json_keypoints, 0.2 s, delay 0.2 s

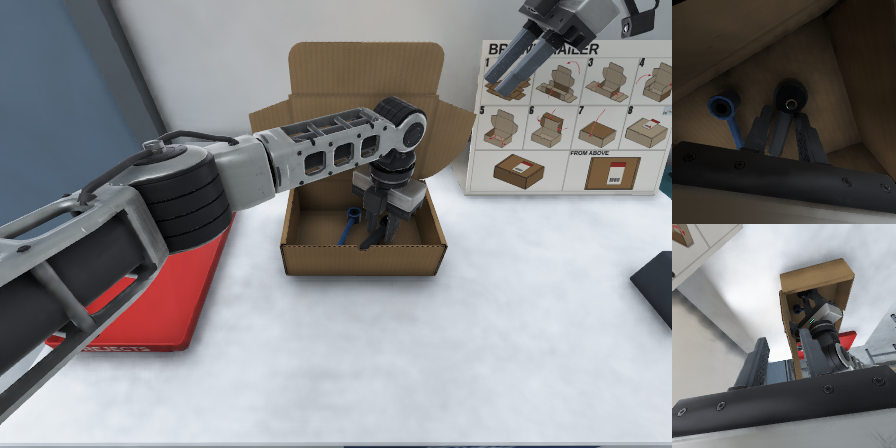R 581 -242 1060, 0 50 -87, -100 0 0, 38. L 504 -83 820, 0 0 -100, -65 -76 0, 30. Base. Head 0 45. Camera 121 0 1222, 70 0 -71, 0 -100 0
{"right": {"points": [580.8, -301.5, 1163.9, 610.5, -241.6, 1060.1, 552.2, -241.4, 1059.9]}, "left": {"points": [503.8, -83.3, 940.1, 487.6, -102.0, 820.1, 519.8, -64.2, 820.1]}, "base": [0.0, 0.0, 0.000], "head": [0.002, 0.789]}

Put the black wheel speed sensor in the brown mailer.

{"right": {"points": [580.9, -301.5, 1163.9, 610.5, -241.6, 1060.1, 552.2, -241.4, 1059.9]}, "left": {"points": [501.8, -82.5, 963.0, 485.5, -101.2, 843.0, 517.8, -63.4, 843.1]}, "base": [0.1, 0.0, 0.000]}
